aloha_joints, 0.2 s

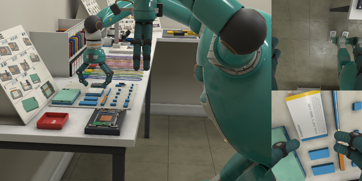R joints 131 68 -106 97 -73 72 60, 547 -212 807, -2 0 -100, -99 16 2, 56, tips 0 -37 135, 12 36 136, -12 36 136. L joints 133 117 -63 122 -55 115 -47, 321 382 1038, 0 0 -100, 0 -100 0, 126, tips 0 75 145, 12 -74 147, -12 -74 147. Torso joints 337. Base. Camera 250 1468 1251, 8 -96 -26, -100 -9 2
[2.320, 2.049, -1.105, 2.124, -0.962, 2.006, -0.822, 1.00, 0.000, 0.075, 0.145, 0.012, -0.074, 0.147, -0.012, -0.074, 0.147, 2.293, 1.195, -1.848, 1.693, -1.267, 1.250, 1.040, 0.44, 0.000, -0.037, 0.135, 0.012, 0.036, 0.136, -0.012, 0.036, 0.136, 0.337, 0.000, 0.000, 0.000]

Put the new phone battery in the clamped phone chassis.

[2.320, 2.049, -1.105, 2.124, -0.963, 2.007, -0.821, 1.00, 0.000, 0.075, 0.145, 0.012, -0.074, 0.147, -0.012, -0.074, 0.147, 2.254, 1.219, -1.844, 1.673, -1.294, 1.244, 0.861, 0.44, 0.000, -0.037, 0.134, 0.012, 0.035, 0.135, -0.012, 0.036, 0.136, 0.337, 0.000, 0.000, 0.000]
